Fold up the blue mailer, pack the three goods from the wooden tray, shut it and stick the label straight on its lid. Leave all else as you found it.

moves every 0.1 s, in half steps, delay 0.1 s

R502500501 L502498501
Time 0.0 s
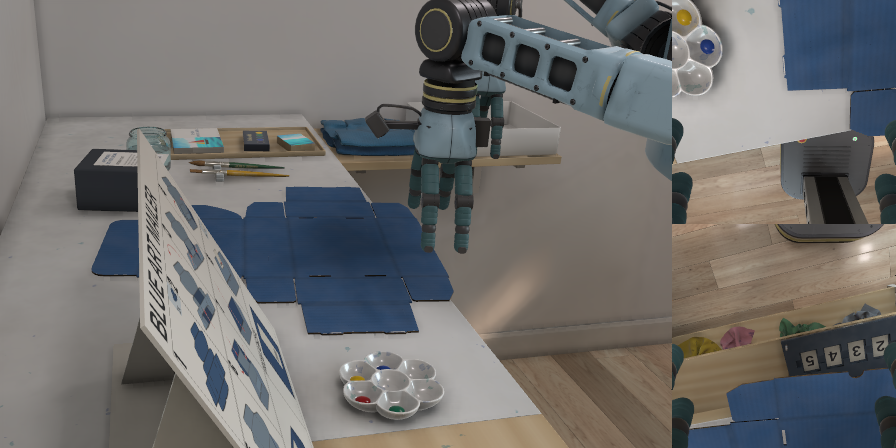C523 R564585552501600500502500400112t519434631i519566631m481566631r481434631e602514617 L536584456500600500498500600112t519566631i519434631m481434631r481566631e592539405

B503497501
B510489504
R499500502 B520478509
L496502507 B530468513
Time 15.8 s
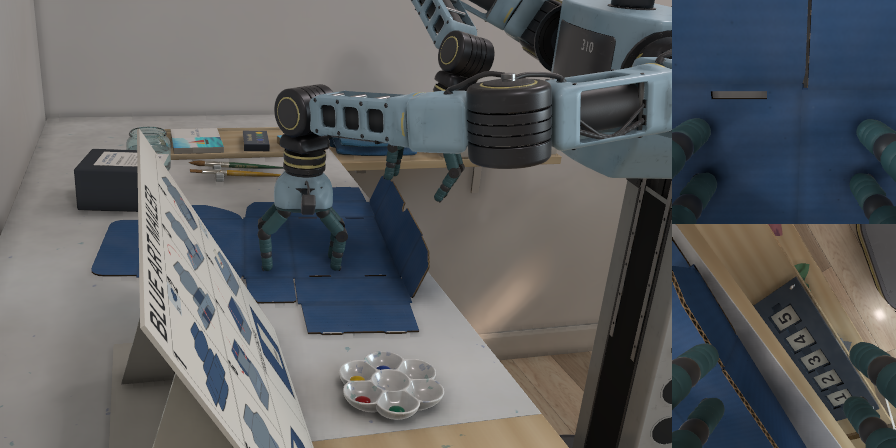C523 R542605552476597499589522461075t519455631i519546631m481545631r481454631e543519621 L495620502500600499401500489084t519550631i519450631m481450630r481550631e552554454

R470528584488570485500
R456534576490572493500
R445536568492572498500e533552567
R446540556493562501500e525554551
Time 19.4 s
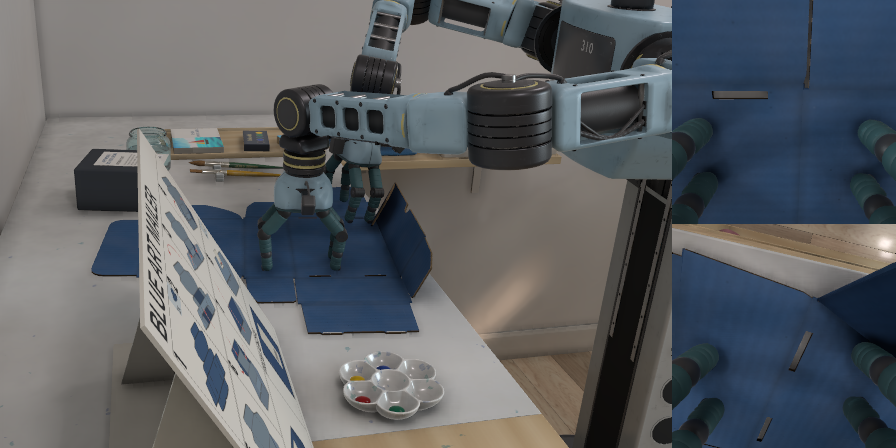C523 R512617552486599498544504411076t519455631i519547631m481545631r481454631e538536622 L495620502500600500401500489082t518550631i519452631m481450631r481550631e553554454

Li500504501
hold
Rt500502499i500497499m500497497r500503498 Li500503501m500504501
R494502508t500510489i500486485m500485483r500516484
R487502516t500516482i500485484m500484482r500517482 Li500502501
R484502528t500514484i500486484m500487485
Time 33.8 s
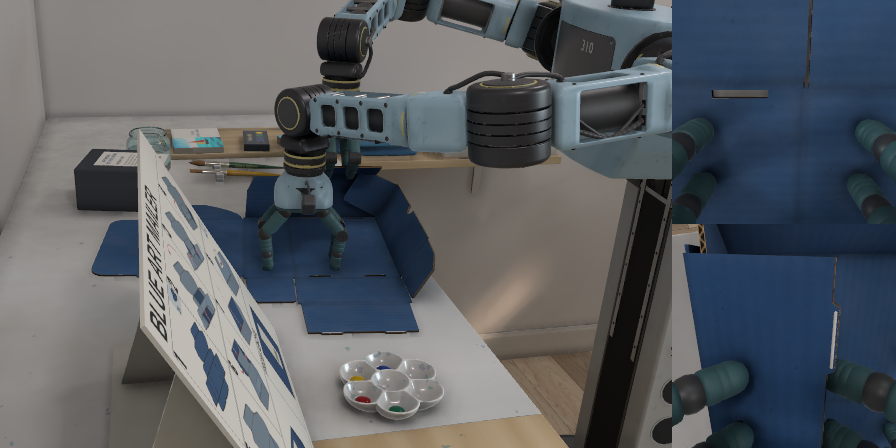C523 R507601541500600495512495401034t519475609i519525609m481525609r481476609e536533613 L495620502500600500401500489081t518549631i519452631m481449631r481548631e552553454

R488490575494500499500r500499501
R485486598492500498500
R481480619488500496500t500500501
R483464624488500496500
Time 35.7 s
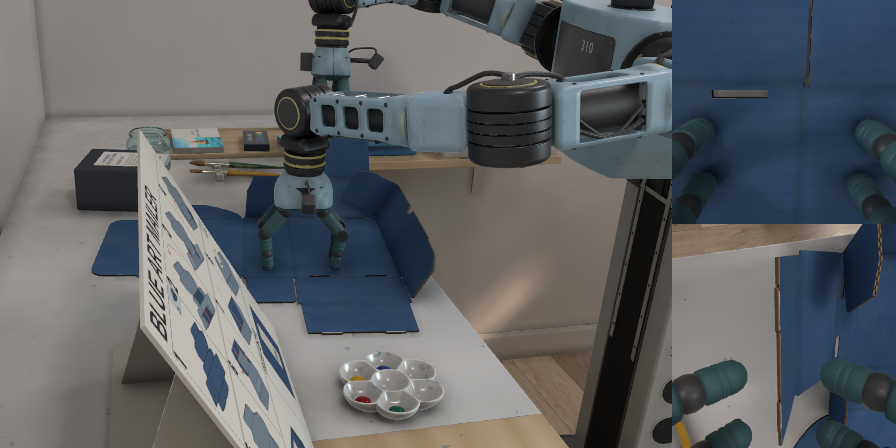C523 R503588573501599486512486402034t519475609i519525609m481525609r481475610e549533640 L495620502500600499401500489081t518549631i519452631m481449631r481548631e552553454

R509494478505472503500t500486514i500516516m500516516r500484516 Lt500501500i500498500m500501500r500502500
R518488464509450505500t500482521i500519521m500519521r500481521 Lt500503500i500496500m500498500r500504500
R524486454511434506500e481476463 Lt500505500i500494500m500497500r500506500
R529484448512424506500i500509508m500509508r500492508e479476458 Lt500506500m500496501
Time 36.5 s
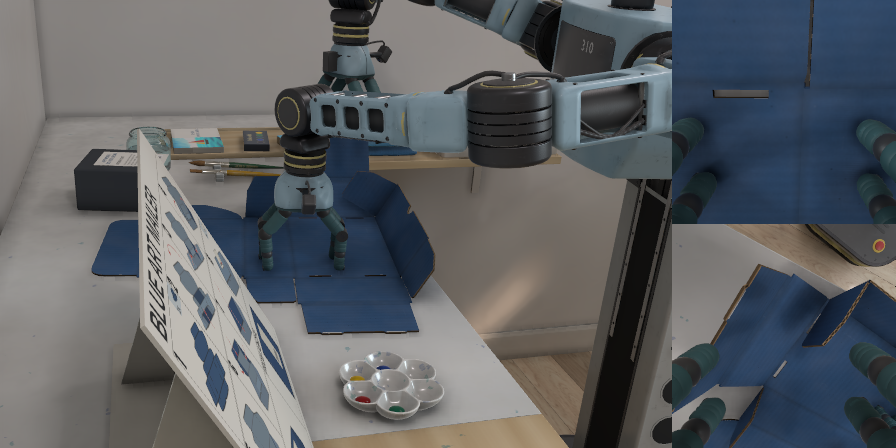C523 R512584561501600497570498429074t519455631i519545631m481546631r481455631e544528631 L495620502500600500401500489089t518550632i519445631m481450631r481555631e553553454

R555522436504420502500 Lt500509499m500492500r500499500
R563530434502418501500 Lm500492500
R566538433500418500500 Li500499500m500492500
R564542436500418500500 Lt500501500m500496500r500498500
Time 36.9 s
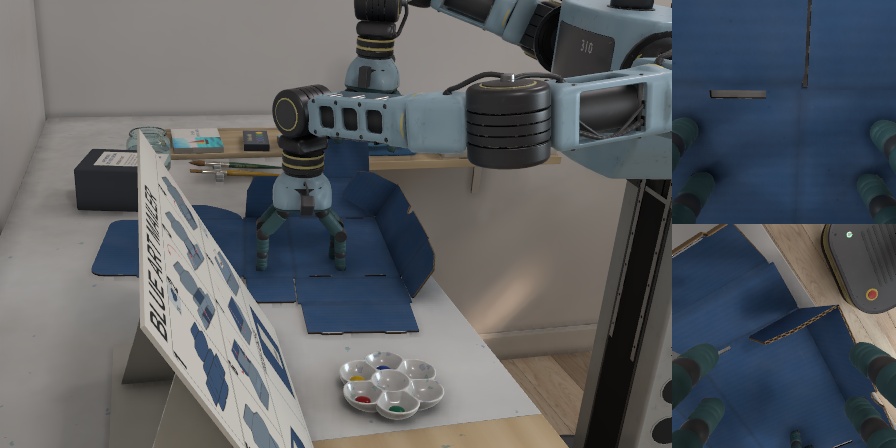C523 R521587550499600501595501470074t519455631i519545631m481546631r481454631e541528624 L495620502500600501401501489100t518558631i519442631m481448631r481554631e552554454

R560548441498424499500 Lt500493501i500510501m500507501r500490501
R543558457498448499500 Lt500485502i500520503m500518502r500480502
R525570473 Lt500481502i500527502m500525501r500473501
R510580485498492499500e490528481 Lt500483502i500523502m500521501r500477501
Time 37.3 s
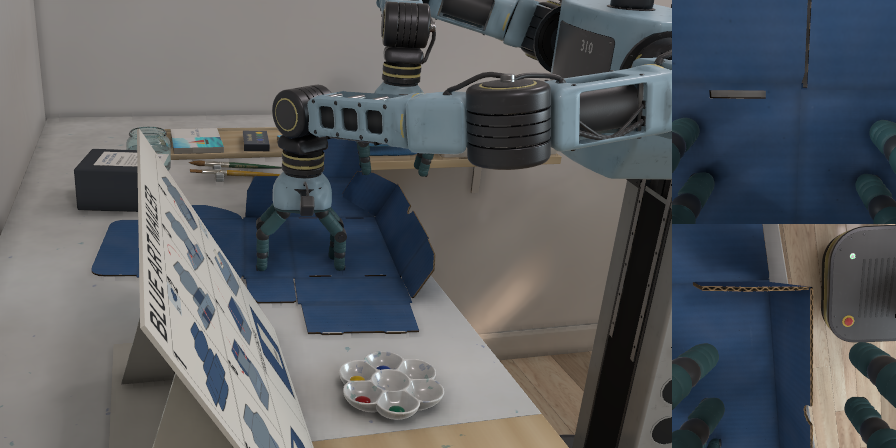C523 R530596541499600500600501510074t519455631i519545631m481546631r481454631e537532617 L495620502500600501401500489096t518556631i519444631m481449631r481553631e552554454

R500582491 Lt500489501i500517501m500514501r500486501
R486576493499500497500 Lt500497501i500511501m500506501r500496501
R472564492500500496500 Lt500499500i500507501m500502501r500500501
R459548492501500494500 Lt500501500i500504501m500500501r500503501
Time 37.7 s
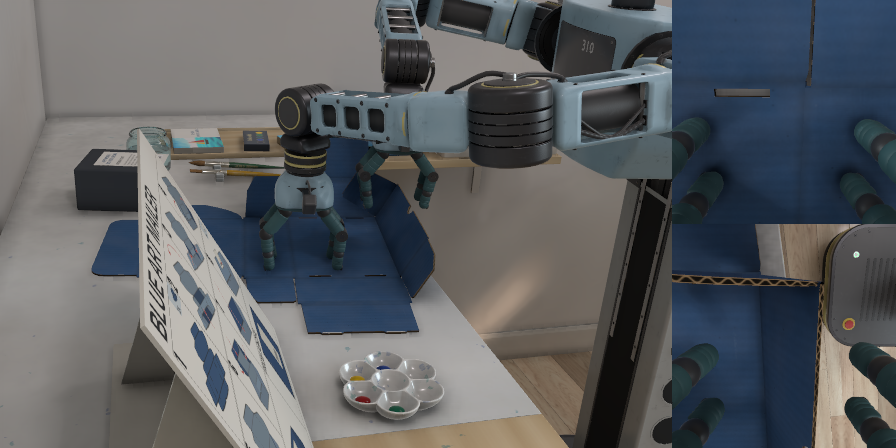C523 R531609539501600500599500511074t519455631i519545631m481546631r481454631e536537613 L495619503500600500401500489083t518549632i519449632m481454632r481544632e553553454

R447536493 Lt500502499i500502500m500498500r500505500
R446530492500500496500 Lt500503500i500501500m500497500r500506500
R451532495500500496500 L501532498m500496500r500507500
R466534496 L503518495498498499500t500503500i500500501m500495500r500508500
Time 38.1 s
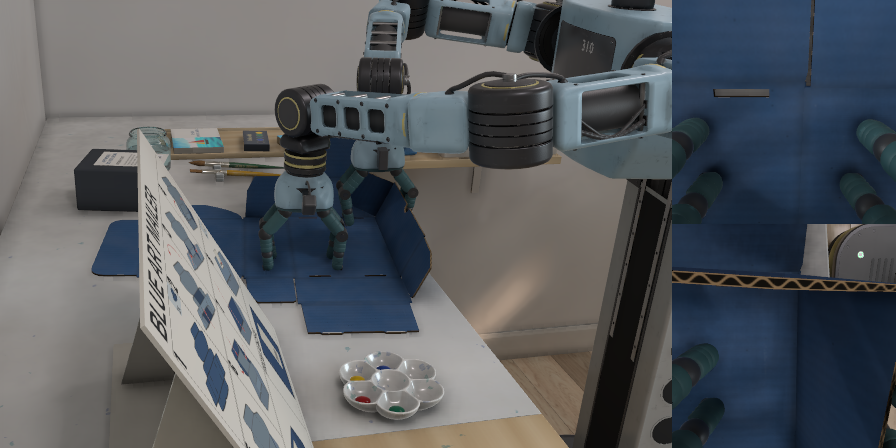C523 R522616538504600500599496512075t519455631i519546631m481546631r481454631e534542610 L495620503500600501401500489085t518550632i519449631m481453631r481544632e553554453

R481536497 L505498494498494499500i500499500
R491536500 L508468488498492499500r500508500
R497532501m500498501 L512436486500488500500m500497500
L519412485500486500500t500502499i500497499m500496499r500505499
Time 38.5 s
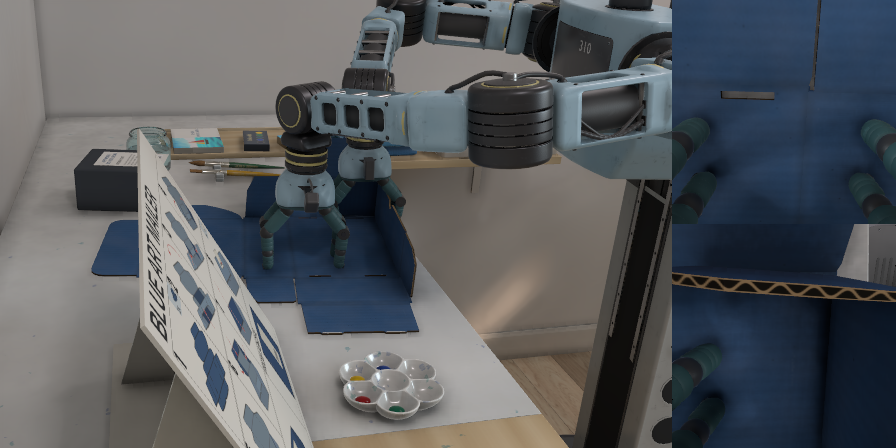C523 R519619537504600500599496511073t519457631i519547631m481547631r481455631e534544609 L496617502500600500401500486088t518552632i519449632m481449632r481550632e553553452

R502528501t500497501 L528410481500482500500
Rt500497501r500500501 L550426465501464498500
Ri500499500m500499500 L576444449501444498500t500501500m500499500r500501500
Rt500496501 L596458437501430498500i500499500
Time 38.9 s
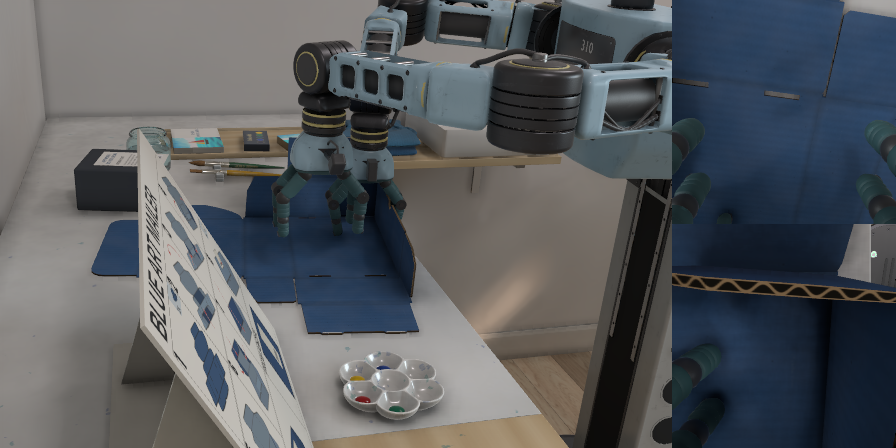C523 R519620537501600500599499511073t519456630i519546631m481546631r481454631e534544609 L502603497499600501404499471092t518554631i519446631m481446631r481554631e556547446

L605466432499426497500
Rt500495501 L610476435500424496500
L615486438502424496500
Rt499494501r500500501 L617500443503424499500
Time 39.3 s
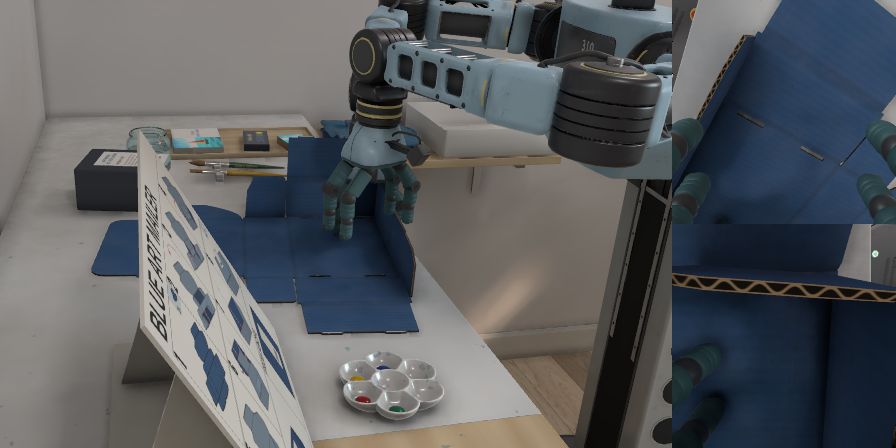C523 R519620537500600500599500511073t519456631i519545631m481545631r481454631e534544609 L521597486498600500425499434093t518555631i519445631m481446631r481554631e569544430

Ri500499501 L619512449502424501500
L614528453501426503500
R499526502t499494501 L602544460501430503500
Rt499494501 L567570470502450501500
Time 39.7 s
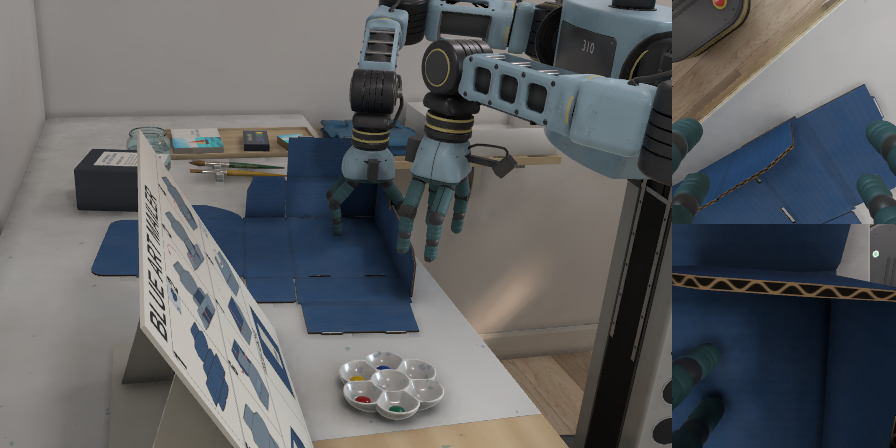C523 R520620537500600500599500511073t519456631i519545632m481545631r481454631e534544609 L541599477495600500461498408093t518555631i519445631m481446631r481554631e588545418

Rt499493501 L532592481
Rm500501500 L505586491e508514497
Rt499494500i500500499 L495566497499498497500e495510502
Rr500502500 L493538501
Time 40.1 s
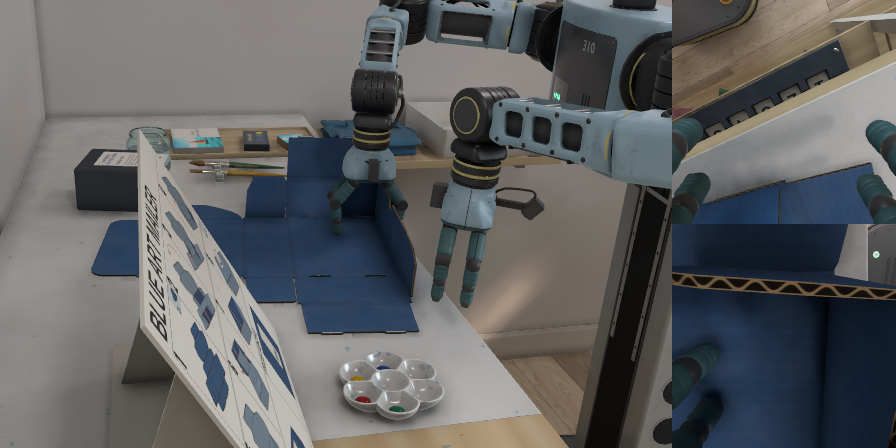C523 R520620537500600501599500511073t519455632i519545632m481545631r481453631e534544609 L547613474494600500477499403093t518555631i519445631m481446631r481554631e597549415

Rt499493500i500501499
hold
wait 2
Rr500503500
Rt499492500 L494502499
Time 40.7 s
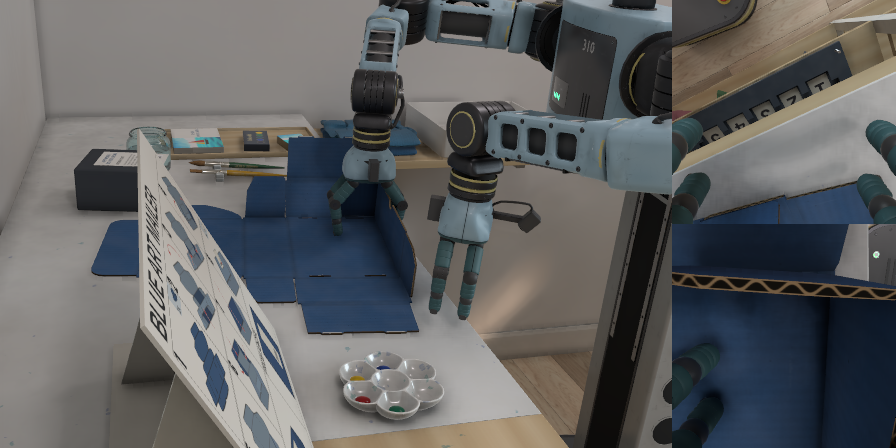C523 R520620537500600501599500511074t519455631i519546631m481546631r481454631e534544609 L547616474495600500477498403093t518555631i519445631m481446631r481554631e596550415

Rm500499500 L491504500
L489506499
hold
hold
Ri500500501r500503501
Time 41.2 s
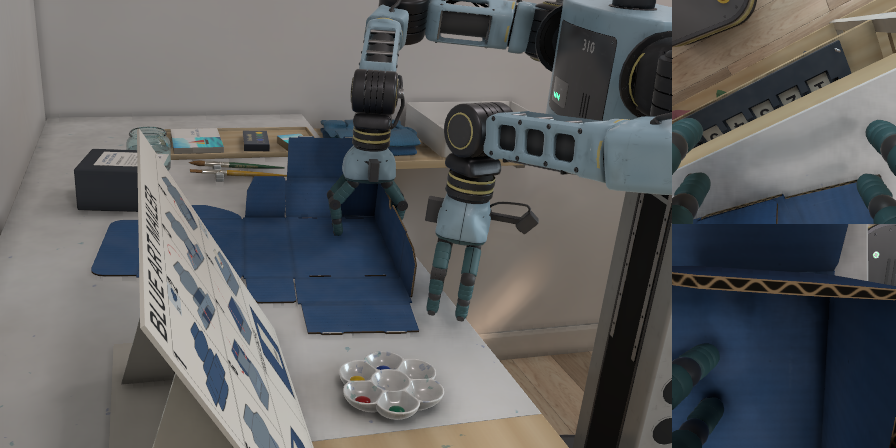C523 R520620537500600501599500511074t519455631i519546631m481546631r481454631e534544609 L546616474495600500477499403093t518555631i519445631m481446631r481554631e596550415

Rt499492500
Rr500504501
Rt499491499m500500499 Lm500499500r500501500
L491502500t500501500i500499500
L485504499
Rt500495500 L476506499
Rt501505501i500495500m500492501r500507501 L470508498
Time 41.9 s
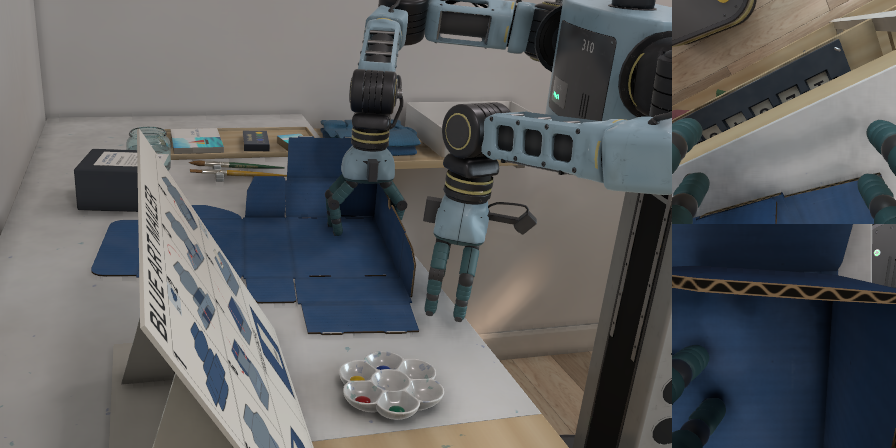C523 R519620537500600499599500511082t518448630i519546632m481546630r481456630e534544609 L545616474495600500477499403095t518556631i519445631m481445631r481555631e595550416

Rt501510501i500492500m500489501r500510501 L467508499
Ri500492500 L471506499
Rt500509501 L472504490
L470502475
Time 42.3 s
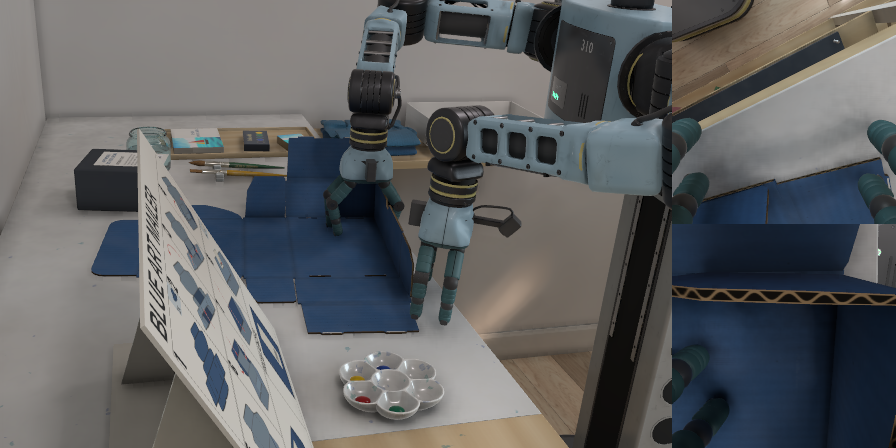C523 R519620537500600500599500511074t518450630i519540632m481540631r481458630e534544609 L540618474495600500477499403095t518556631i519445631m481445631r481555631e592550417

L461502466
L451502468
L442502481
L435500496
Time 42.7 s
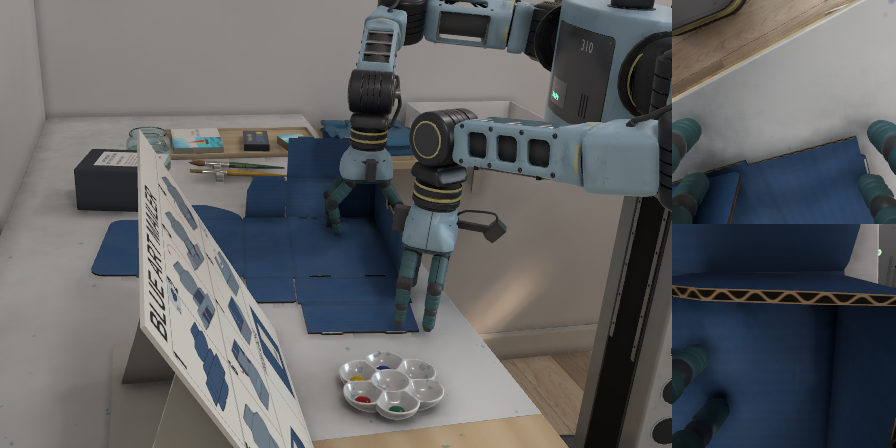C523 R519620537500600500599500511074t518450630i519540631m481540631r481458630e534544609 L535618469495600500477499403095t518556631i519445631m481444631r481555631e591550417

L433500513
L436500528
L445502541e440500534
L453502552e440500537
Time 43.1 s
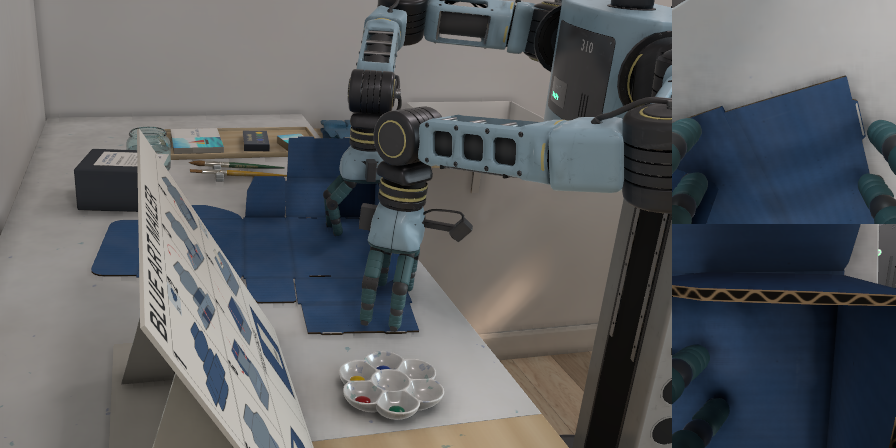C523 R519620537500600500599500511074t518450630i519540632m481540631r481457630e534544609 L523618471496600500477499403095t518556631i519445631m481444631r481555631e580551422

Ri500498500 L463500558e445496537
Rr500507501 L472500562
L481500558
Ri500499500m500496500 L488500550500500500500m500499500
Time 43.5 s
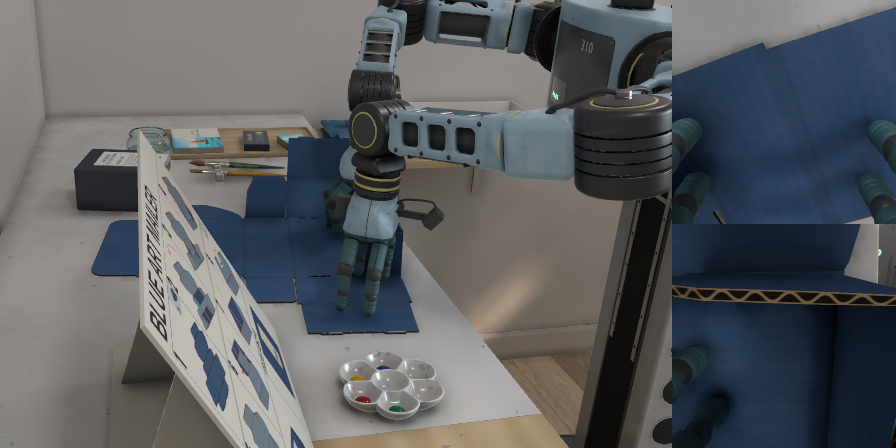C523 R519620537500600500599500511074t518450630i519540632m481540631r481458630e534544609 L517618479495600500477498403095t518556631i519445631m481445631r481555631e573551427

L491500543
L495500540
L499500538i500499500
L503500533
